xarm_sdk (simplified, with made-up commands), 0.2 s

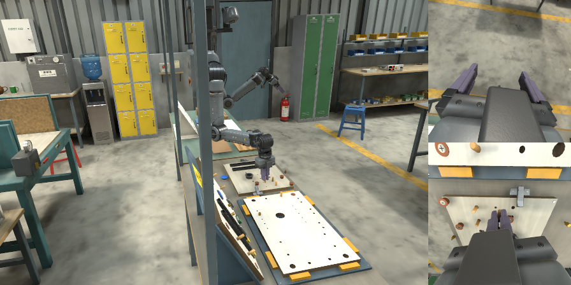R 233 -581 76, 3 0 -100, -97 -23 -3, 8. L 640 277 355, 69 7 -72, 2 -100 -7, 94. Base. Camera -220 -1851 821, 14 92 -37, 99 -16 -4
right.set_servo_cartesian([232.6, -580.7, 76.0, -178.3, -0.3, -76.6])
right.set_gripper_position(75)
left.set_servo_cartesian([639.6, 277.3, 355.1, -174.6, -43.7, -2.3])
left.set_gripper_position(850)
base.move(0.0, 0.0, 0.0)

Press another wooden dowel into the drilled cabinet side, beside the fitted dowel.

right.set_servo_cartesian([216.8, -626.9, 77.0, -178.8, -0.3, -76.1])
right.set_gripper_position(0)
left.set_servo_cartesian([639.6, 277.0, 355.2, -174.6, -43.7, -2.3])
base.move(0.0, 0.1, 0.0)
